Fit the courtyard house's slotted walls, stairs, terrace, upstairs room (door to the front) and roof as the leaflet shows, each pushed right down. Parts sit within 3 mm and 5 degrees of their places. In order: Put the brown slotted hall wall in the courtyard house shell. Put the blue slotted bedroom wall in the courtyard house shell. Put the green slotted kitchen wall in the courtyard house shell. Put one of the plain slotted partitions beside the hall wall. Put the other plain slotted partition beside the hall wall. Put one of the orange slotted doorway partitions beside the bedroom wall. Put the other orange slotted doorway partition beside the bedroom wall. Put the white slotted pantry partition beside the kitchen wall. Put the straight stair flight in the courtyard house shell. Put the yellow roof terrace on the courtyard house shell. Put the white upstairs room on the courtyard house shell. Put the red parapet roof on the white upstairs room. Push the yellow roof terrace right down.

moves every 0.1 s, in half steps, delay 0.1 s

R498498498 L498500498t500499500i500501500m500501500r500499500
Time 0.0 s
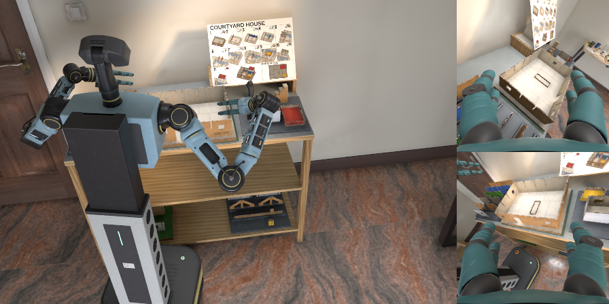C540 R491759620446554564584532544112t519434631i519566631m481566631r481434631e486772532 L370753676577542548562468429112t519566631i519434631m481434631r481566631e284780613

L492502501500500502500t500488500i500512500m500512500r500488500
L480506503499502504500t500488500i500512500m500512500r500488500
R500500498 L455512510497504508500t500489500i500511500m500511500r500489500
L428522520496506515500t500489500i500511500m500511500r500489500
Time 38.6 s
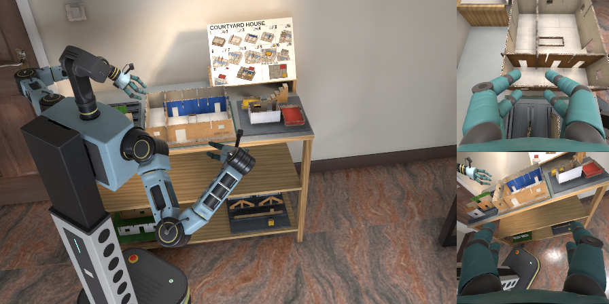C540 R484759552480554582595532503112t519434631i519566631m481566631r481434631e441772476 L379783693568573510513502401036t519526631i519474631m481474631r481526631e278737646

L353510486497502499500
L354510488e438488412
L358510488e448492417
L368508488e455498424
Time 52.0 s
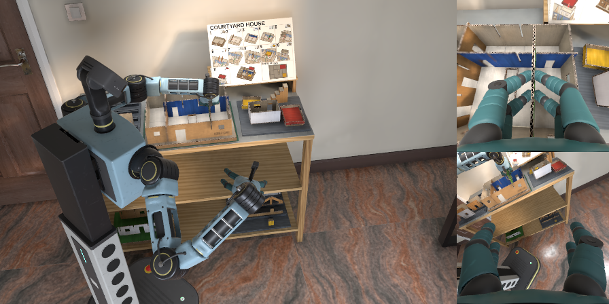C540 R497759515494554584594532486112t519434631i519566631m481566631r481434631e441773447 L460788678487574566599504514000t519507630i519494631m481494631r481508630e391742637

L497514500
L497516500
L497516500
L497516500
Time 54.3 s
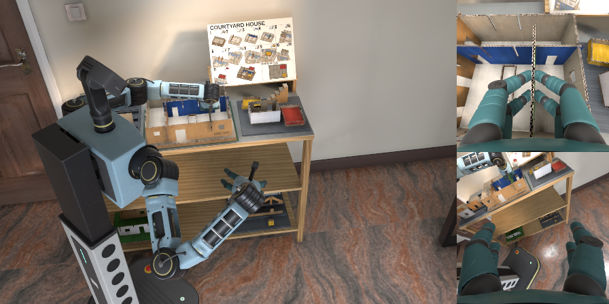C540 R497759515494554584594532486112t519434631i519566631m481566631r481434631e441773447 L460794678487574566599504514000t519507630i519494631m481495631r481508630e391745636

L497510500
L496514499
L496514499
L496514499
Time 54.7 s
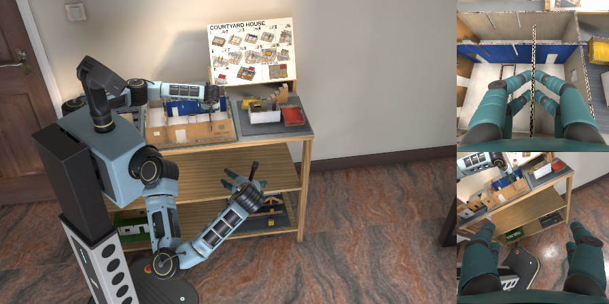C540 R497759515494554584594532486112t519434631i519566631m481566631r481434631e441773447 L460796678487574566599504514000t519507630i519494631m481495631r481508630e391746636

L497514500
L497514500
L497514500
L497514500
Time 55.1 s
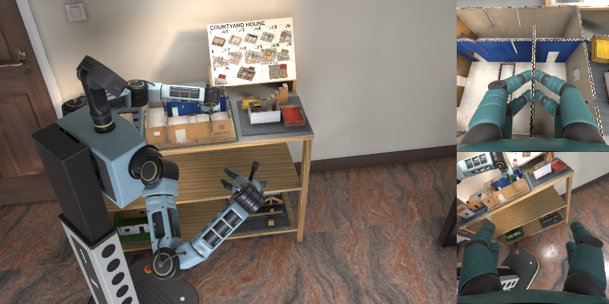C540 R497759515494554584594532486112t519434631i519566631m481566631r481434631e441773447 L460799678487574566599505514000t519507630i519494631m481495631r481508630e391747636

L497514500
L499514499
L499514499
L499514499
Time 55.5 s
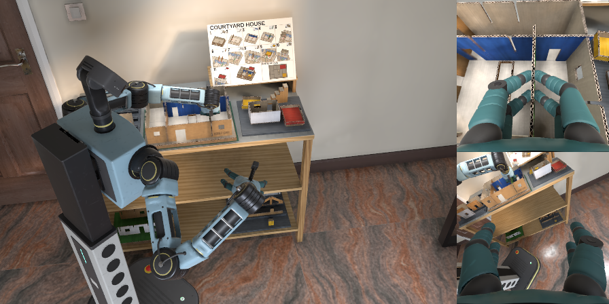C540 R497759515494554584594532486112t519434631i519566631m481566631r481434631e441773447 L460801678487574566599504514000t519507630i519494631m481495631r481508630e391748635

L496516499
L496514499
L497514500
L497514500
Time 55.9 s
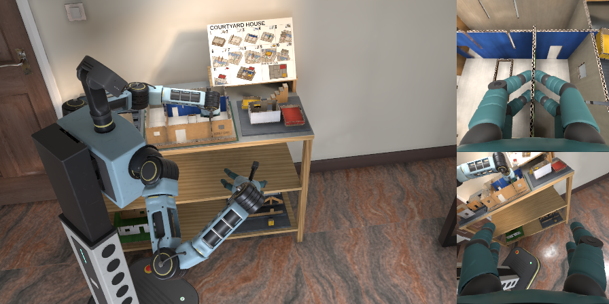C540 R497759515494554584594532486112t519434631i519566631m481566631r481434631e441773447 L460804678487574566599504514000t519507630i519494631m481495631r481508630e392750635

hold
L499500501500500500500
L497500500
hold
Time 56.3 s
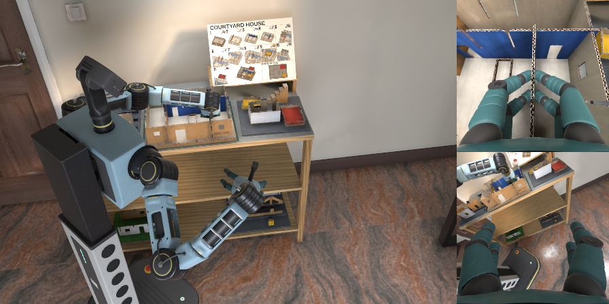C540 R497759514494554584594532486112t519434631i519566631m481566631r481434631e441773447 L460804678487573567599504514000t519507630i519494631m481495631r481508630e392750634

L497500500
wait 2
Lt499476486i500538468m500537470r501469479
Lt500488494i500521488m500520488r500484492
L497498500t500501500i500499500m500499500r500501500
L497494500t500502500i500498500m500498500r500502500
L497486500t500504500i500496500m500496500r500504500
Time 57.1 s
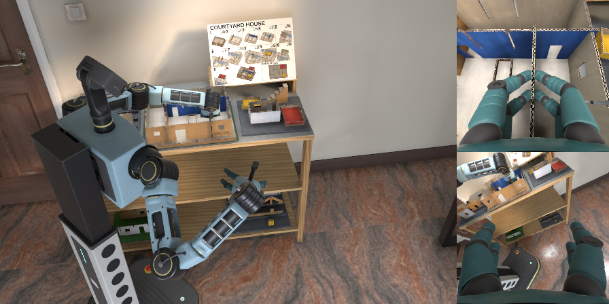C540 R497759515494554584594532486112t519434631i519566631m481566631r481434631e441773447 L460804678487573567599504514000t519509631i519492631m481493631r481509631e392750634

L497472500t500511500i500488500m500487500r500511500
L497454500t500519500i500481499m500480499r500518500
L497430500t500513500i500485500m500485500r500513500
L494412500r500507500
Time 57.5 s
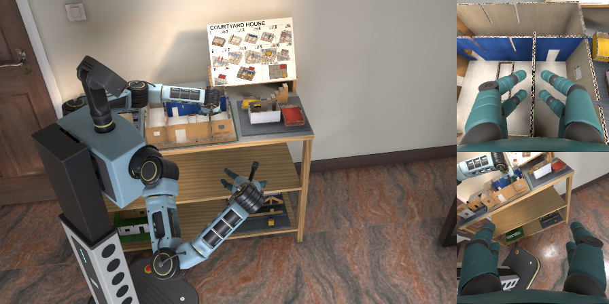C540 R497759515494554584594532486112t519434631i519566631m481566631r481434631e441773447 L460799678487573567599504514028t519523631i519479631m481479631r481522631e391748635

L484398501499506499500i500497500
L467400501497512500500
L439422501494524500500
L411452501493534499500
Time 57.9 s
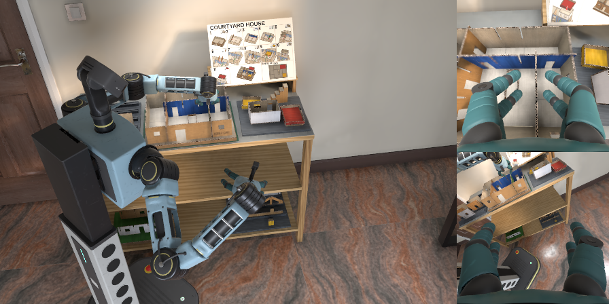C540 R498759515494554584594532486112t519434631i519566631m481566631r481434631e441773447 L458784678490574566599504510036t519526631i519474631m481474631r481526631e388741640

L393480499492544500500
L384496499492546500500
L380504497490548501500
L381508496490548501500
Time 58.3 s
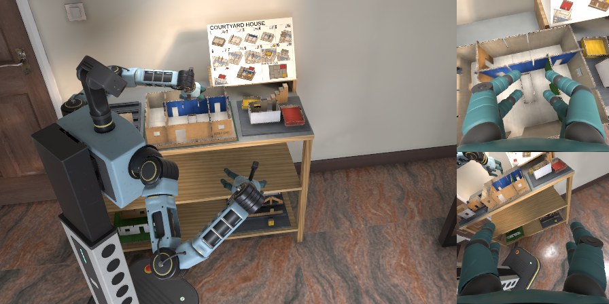C540 R497759515494554584594532486112t519434631i519566631m481566631r481434631e441773447 L442780678507576564599503486036t519526631i519474631m481474631r481526631e366739651

L381508496489550503500
L383508497489548503500
L381508499490548504500
L381508499490548504500
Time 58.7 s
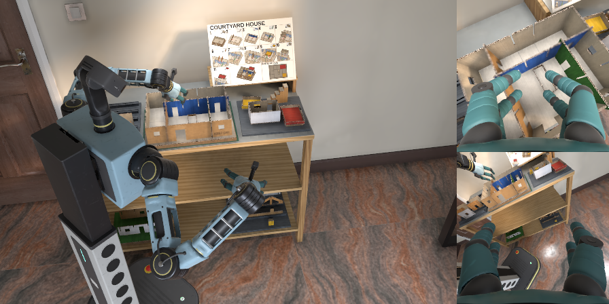C540 R497759515494554584594532486112t519434631i519566631m481566631r481434631e441773447 L424781678522580556592502460036t519526631i519474631m481474631r481526631e339739653

L383508497490550504500
L383508497490550504500
L383508497491550506500
L384506499491550506500
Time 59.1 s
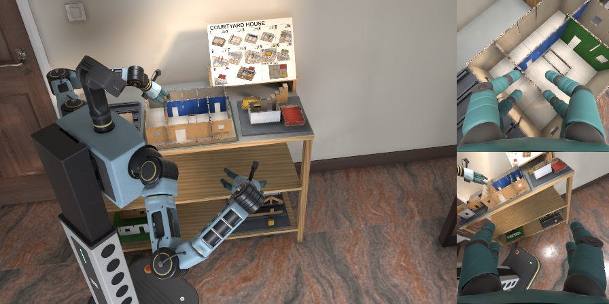C540 R497759515494554584594532486112t519434631i519566631m481566631r481434631e441773447 L406783677534583544577502437036t519526631i519474631m481474631r481526631e314737646

L385506497491550506500
L387506499493550504500
L385506500494550506500
L385506500494550506500
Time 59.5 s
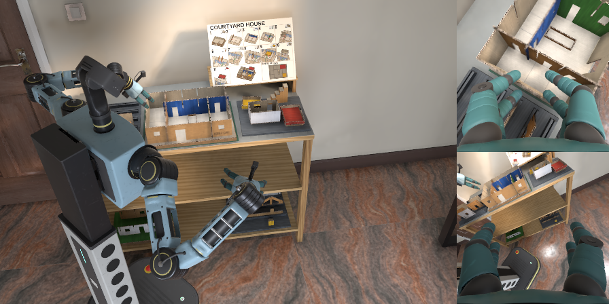C540 R497759515494554584594532486112t519434631i519566631m481566631r481434631e442773447 L386784676542586529554501416036t519526631i519474631m481474631r481526631e293734629

L385506500493550507500
L387508499494548508500e461500440
L391508500494548508500
L398506499496544507500
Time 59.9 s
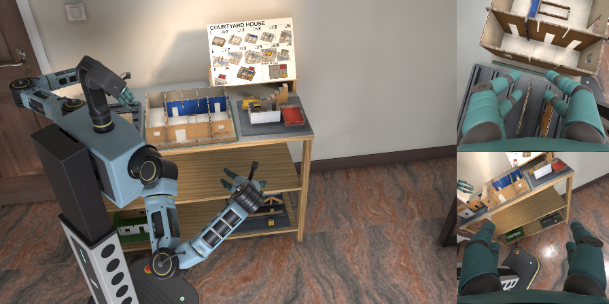C540 R497759515494554584594532486112t519434631i519566631m481566631r481434631e441772447 L370785676544588516533501406036t519526631i519474631m481474631r481526631e287733620

L418506499497536506500
L441504499499526504500
L463504500497516503500
hold
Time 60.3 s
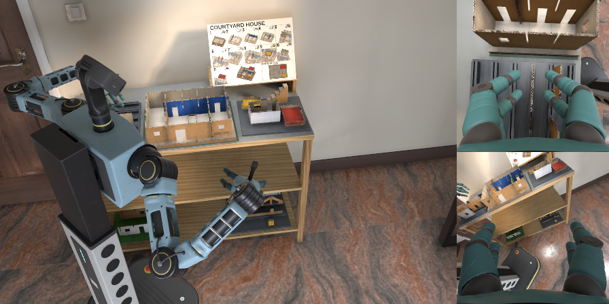C540 R497759515494554584594532486112t519434631i519566631m481566631r481434631e441772447 L357786676544589506513500401036t519526631i519474631m481474631r481526631e284733614

hold
hold
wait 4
L503500500
hold
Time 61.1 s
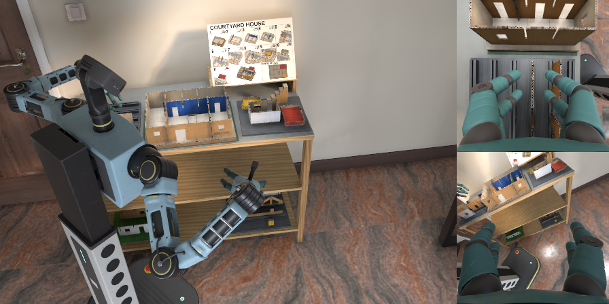C540 R497759515494554584594532486112t519434631i519566631m481566631r481434631e441772447 L356786676544590505512499401036t519526631i519474631m481474631r481526631e284733614

hold
hold
hold
L501512499501500501500t500496500i500505500m500505500r500496500
L501530499
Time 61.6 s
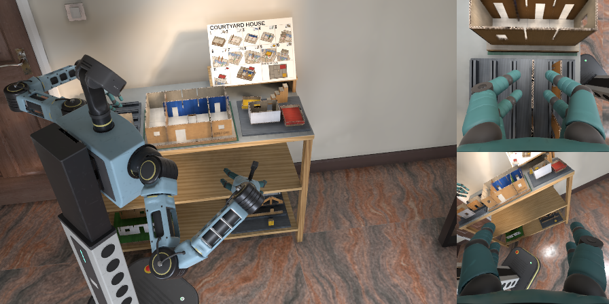C540 R497759515494554584594532486112t519434631i519566631m481566631r481434631e441772447 L356786676544590505512499401036t519526631i519474631m481474631r481526631e284733614

L501556499t500496500m500505500r500496500
L500574500503500500500t500496500i500505500m500505500r500496500
L500578500t500496500m500505500r500496500
L499570499t500496500i500504500m500505500r500496500
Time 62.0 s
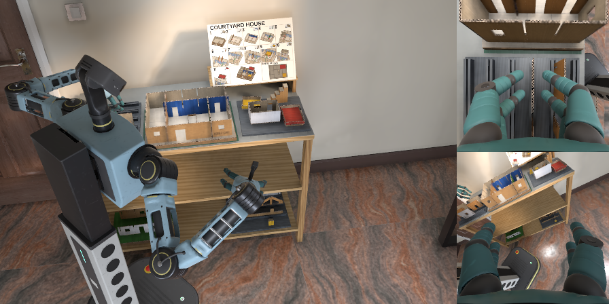C540 R497759515494554584594532486112t519434631i519566631m481566631r481434631e441772447 L357795676543590505512500401025t519521631i519480631m481480631r481521631e285733616

L499556499t500496500i500505500m500505500r500496500
L499542499t500496500m500505500r500496500
L499526499t500496500i500504500m500505500r500496500
Lt500496500i500504500m500505500r500496500
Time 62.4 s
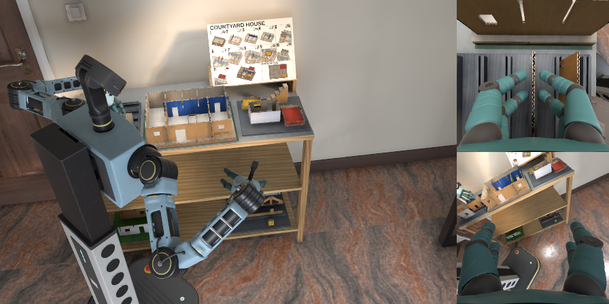C540 R497759515494554584594532486112t519434631i519566631m481566631r481434631e441772447 L357803676544590506512501401016t519516631i519484631m481485631r481517631e285733617

Lt500496500i500504500m500505500r500496500
Lt500496500i500504500m500505500r500496500
Lt500496500i500504500m500505500r500496500
Lt500496500i500504500m500505500r500496500
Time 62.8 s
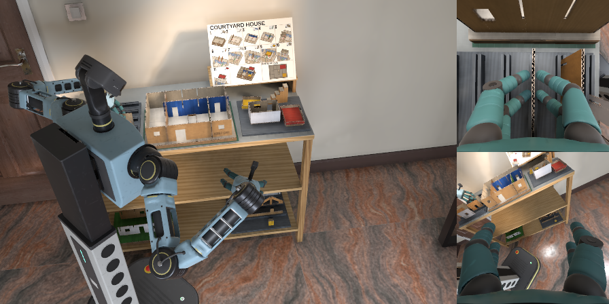C540 R497759515494554584594532486112t519434631i519566631m481566631r481434631e441772447 L356805676544590506512501401007t519511631i519488631m481491631r481512631e285733617

Lt500500501i500504500m500501500r500498500
Lt500501500i500505500m500500499r500501500
Lt500495498i500506497m500509496r500493497
Lt500484492i500520489m500524487r500478488
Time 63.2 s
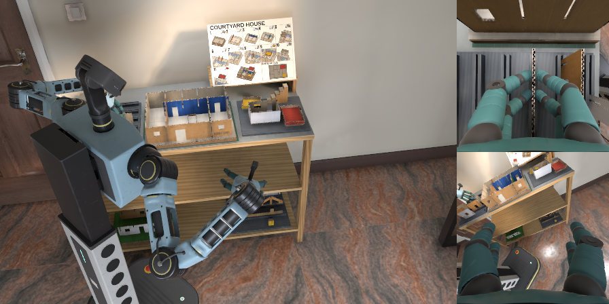C540 R497759515494554584594532486112t519434631i519566631m481566631r481434631e441772447 L356805676544590506512501401002t519510631i519492631m481492632r481510631e285733617

L500498500t500475485i500531477m500535475r500465476
L500490500t500474483i500535472m500538470r500463472
L500478500t500475484i500534473r500464473
L501466499m500537471e497506494
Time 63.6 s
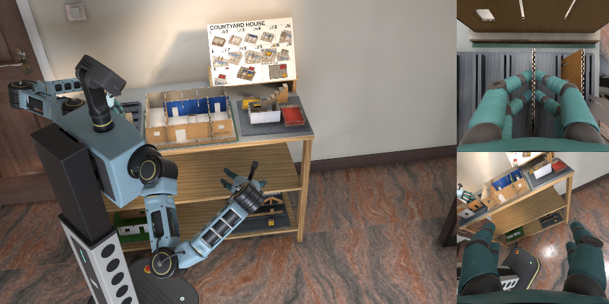C540 R497759515494554584594532486112t519434631i519566631m481566631r481434631e441772447 L356805676544590506512501401000t519507630i519494630m481494631r481508630e285733617

L501454499
L499434499
L499410499
L500388500
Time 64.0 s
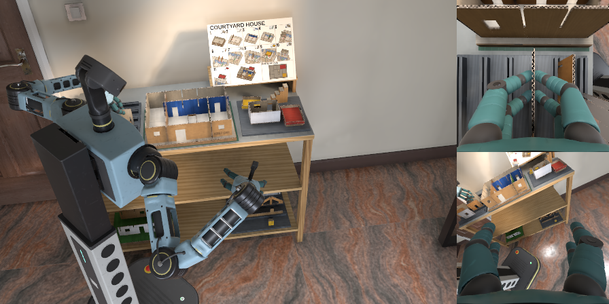C540 R497759515494554584594532486112t519434631i519566631m481566631r481434631e441772447 L357798676544590506512501401000t519507630i519494630m481495631r481508630e285733615

L506374500
L525378506
L552396510e525508548
L585436518
